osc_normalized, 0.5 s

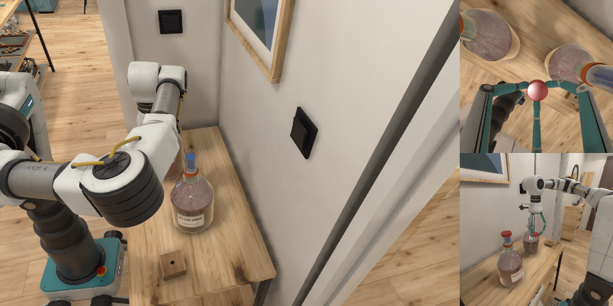R 387 -6 986, 0 0 -100, 17 -98 0, 40, tips 0 -24 198, 23 15 199, -23 15 199. Camera 486 -680 1649, 14 72 -68, 99 -14 6

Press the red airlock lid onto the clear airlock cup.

[0.347, -0.143, 0.514, 0.000, 0.000, 0.000, 0.72, 0.000, 0.000, 0.000, 0.000, 0.000, 0.000, 0.000, 0.000, 0.000]
